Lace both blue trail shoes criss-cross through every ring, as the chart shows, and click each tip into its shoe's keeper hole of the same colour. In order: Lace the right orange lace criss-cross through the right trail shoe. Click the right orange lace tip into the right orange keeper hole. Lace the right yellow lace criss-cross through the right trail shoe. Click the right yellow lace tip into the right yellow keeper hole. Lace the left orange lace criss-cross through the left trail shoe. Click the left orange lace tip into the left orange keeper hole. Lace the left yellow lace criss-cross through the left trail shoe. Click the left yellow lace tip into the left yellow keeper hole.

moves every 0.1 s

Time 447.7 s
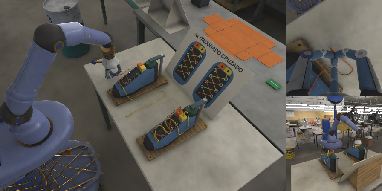C552 R460705448500600500541500591001t500490632i510505632m496502633e427598388

R503479497503486497500
R505466495505478496500
R506457493506472494500
R509453489507468492500
R511455488507466490500
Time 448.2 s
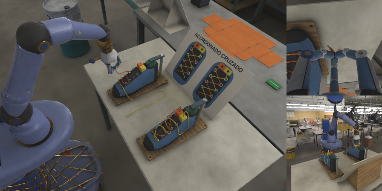C552 R463687446508599511500489599001t500490632i510506633m496502633e420588376

R515460484507465488500i496498498
R519465482508465485500m504498497
R521470479508466483500i495498497
R522473478507467481500
R523474477506467479500e481492471
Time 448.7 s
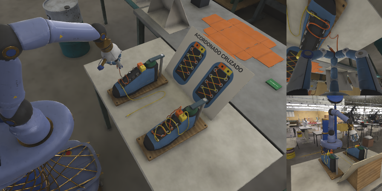C552 R473669437522592533439486578001t500490632i510506633m496502633e409581360

R523475477505468478500
R523479479504471478500
R521485482503475479500
R516501489502482483500
R510517496502489489500t500503499
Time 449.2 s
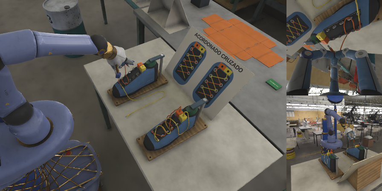C552 R484660428533579552409511541001t500490632i510506633m496502633e406580346

R504529504501495495500
R501533506
R500532507i495497497
R500527506
R499516503
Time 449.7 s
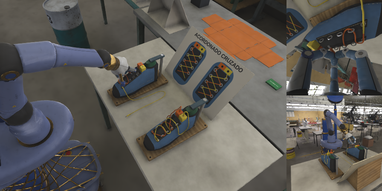C552 R486675430534577554408514537001t500490632i510506633m496502633e417585346

R499506501m505497497
Ri496497497m504498497
Rt500502499i497498498
hold
hold
R501500500501500499500i496498498
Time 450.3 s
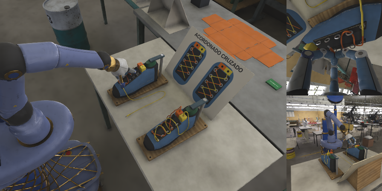C552 R486677431534577554408515537001t500490632i510506633m496502633e417585347

R502502501502501499500
R503504501503502499500
R503505501503503499500
R502505501
R502504501501501500500
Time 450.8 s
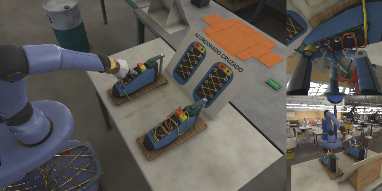C552 R487679431537574556410515541001t500490632i510506633m496502633e419586347

R502502500
R502501499
R501500499
R502501498
R503501496
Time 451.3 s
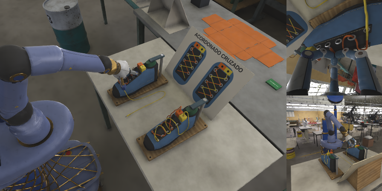C552 R488680431537574556410514541001t500490632i510506633m496502633e420586346

R504501496
R503500497
R503500497
R503500496
R503499497
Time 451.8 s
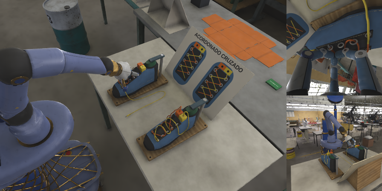C552 R490680429537574556410514541001t500490632i510506633m496502633e421587344

R502499497
R502499497
R502499497
R502499497
hold
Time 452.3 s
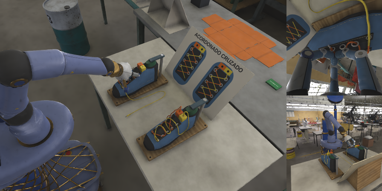C552 R491680428537574556410514541001t500490633i510506633m496502633e421588343

hold
Rm503499498
Rt500501499i497498498m500500498
R500500499t500501500i498499499m497502499
Rm496503500
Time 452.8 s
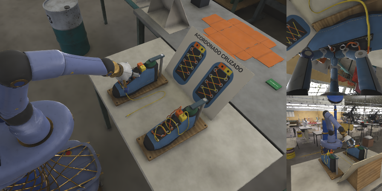C552 R491680427537574556410514541002t500490633i509506633m495503632e421588343

Rm496502500
hold
Rt500496499i503501499m496502500
Rt500495499
Rt500495500
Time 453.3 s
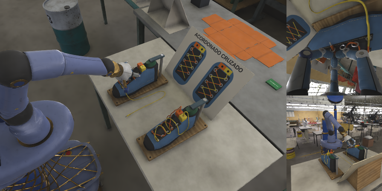C552 R491680427537574556410514541009t500487632i511506632m489506632e421588343

hold
Rt500498501
hold
hold
hold
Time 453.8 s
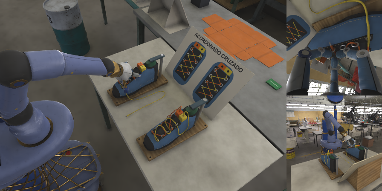C552 R491680427537574556410514541012t500485632i512507632m489506633e421588343

hold
Rt500500501
Rt500501500
Rt500501500
hold
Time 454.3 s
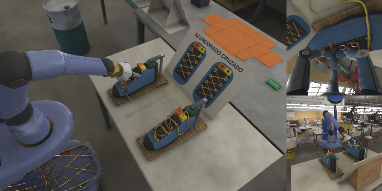C552 R491680427537574556410514541011t500486633i512507632m489506633e421588343

Rt500501500
hold
R500499500
R498495499
R497491498m499501500
